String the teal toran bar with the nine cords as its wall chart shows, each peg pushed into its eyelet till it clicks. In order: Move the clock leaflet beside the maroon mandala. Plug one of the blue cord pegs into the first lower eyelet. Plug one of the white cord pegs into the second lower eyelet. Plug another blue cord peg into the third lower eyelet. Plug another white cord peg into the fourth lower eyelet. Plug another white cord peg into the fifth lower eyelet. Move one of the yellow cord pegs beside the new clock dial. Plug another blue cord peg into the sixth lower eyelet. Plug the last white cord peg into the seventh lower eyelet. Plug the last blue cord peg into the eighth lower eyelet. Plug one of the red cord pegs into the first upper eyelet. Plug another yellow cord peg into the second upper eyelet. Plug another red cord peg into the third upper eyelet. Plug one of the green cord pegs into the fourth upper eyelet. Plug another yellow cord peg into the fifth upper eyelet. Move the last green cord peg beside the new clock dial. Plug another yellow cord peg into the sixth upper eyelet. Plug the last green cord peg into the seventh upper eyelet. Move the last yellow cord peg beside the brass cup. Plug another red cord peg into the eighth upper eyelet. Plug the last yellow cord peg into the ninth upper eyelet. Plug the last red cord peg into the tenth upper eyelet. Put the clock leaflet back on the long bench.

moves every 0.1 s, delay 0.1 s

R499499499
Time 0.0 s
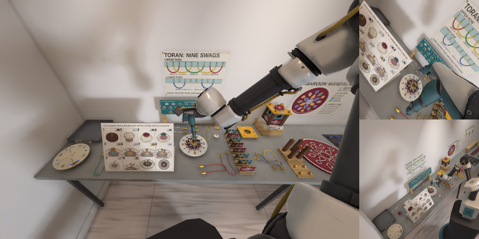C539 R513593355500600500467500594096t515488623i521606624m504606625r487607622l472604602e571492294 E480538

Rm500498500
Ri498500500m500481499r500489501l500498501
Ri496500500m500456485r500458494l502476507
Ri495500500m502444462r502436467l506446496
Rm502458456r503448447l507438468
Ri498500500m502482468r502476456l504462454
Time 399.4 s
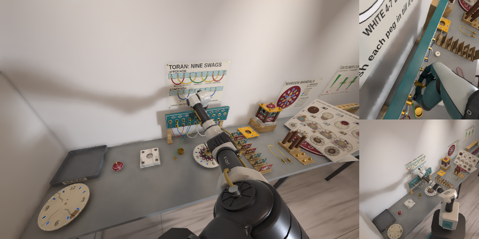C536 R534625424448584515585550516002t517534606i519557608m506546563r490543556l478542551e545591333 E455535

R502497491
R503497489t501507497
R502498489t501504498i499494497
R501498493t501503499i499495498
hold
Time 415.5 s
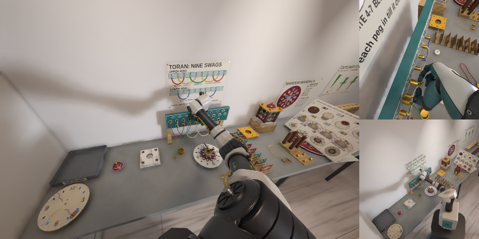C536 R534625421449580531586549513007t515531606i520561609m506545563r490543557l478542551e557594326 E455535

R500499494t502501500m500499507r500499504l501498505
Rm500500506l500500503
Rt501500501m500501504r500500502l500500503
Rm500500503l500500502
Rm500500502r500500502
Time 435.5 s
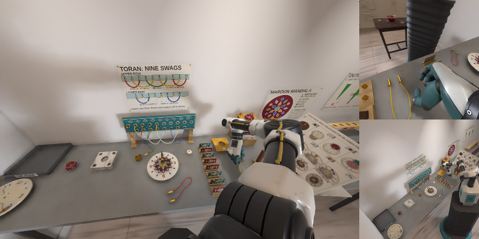C536 R592650355538589476431510429013t517527606i517567608m506543574r490540566l479540559e584564319 E455535

B499499501
hold
hold
hold
hold
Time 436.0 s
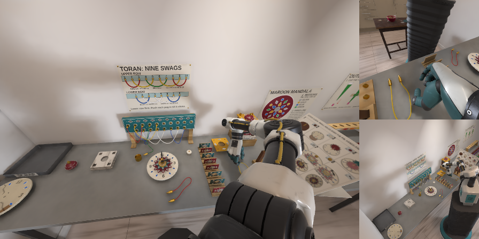C536 R592650355538589476431510429013t517527606i517567608m506543574r490540566l479540559e586564319 E455535

R505503492499502501500
R510509486499504502500
R516518478498507504500
R520522473498508505500
R522525470498509505500
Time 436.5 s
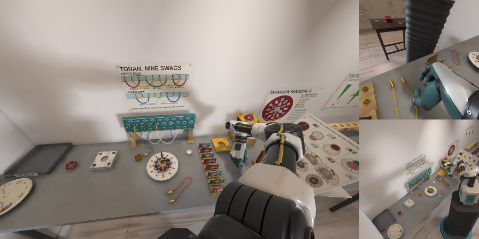C536 R596655350533590472426506433013t517527606i517567608m506543574r490540566l479540559e587567318 E455535

R522523471499508504500
R517518476499507504500
R511512482499505503500
R504505489500503501500
hold
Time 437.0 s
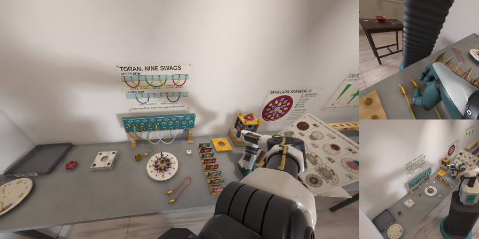C536 R605666339523591467419499442013t517527606i517567608m506543574r490540566l479540559e588577312 E455535

hold
R498497499
hold
hold
hold
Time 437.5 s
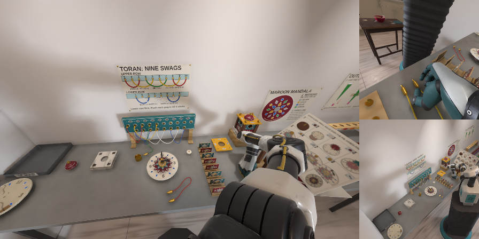C536 R605666339523591467418500442013t517527606i517567608m506543574r490540566l479540559e589577312 E455535

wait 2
R497496497500500500500
R496495497
hold
R498496498
hold
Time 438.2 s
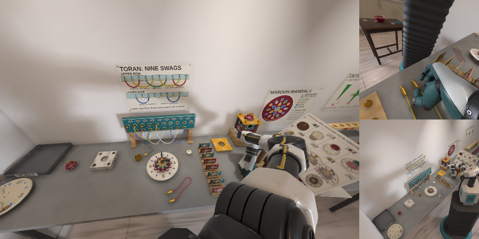C536 R605666339523591467418500442013t517527606i517567608m506543574r490540566l479540559e589576312 E455535

hold
R496504495500503500500
R494511492500505500500
R493515491500506500500
R494514492500505500500
R496512494
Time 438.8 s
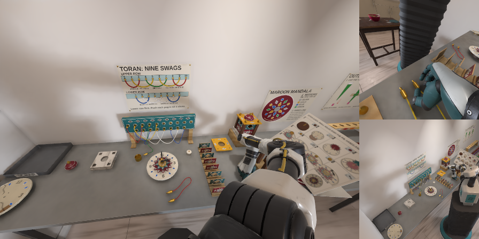C536 R603670337521591465415500447013t517527606i517567608m506543574r490540566l479540559e589580310 E455535

R497510495500502499500
R498508496
R498507496
R498505496
R498503497
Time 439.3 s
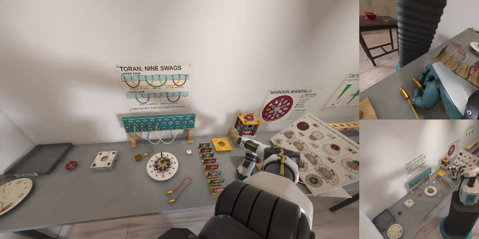C536 R603676335521591464414500449013t517527606i517567608m506543574r490540566l479540559e587587309 E455535

hold
hold
hold
Rt500505500i501495500
hold
Ri501495500
